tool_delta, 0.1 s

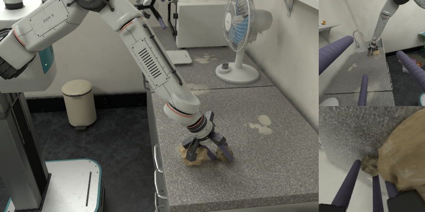R 207 634 665, 59 81 7, -80 59 -9, 51. L -15 331 1148, 20 7 -98, -98 8 -20, 116. Camera 657, 0 56 83, 100 0 0

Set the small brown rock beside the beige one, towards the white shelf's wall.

R500500501500500500513 L500500500
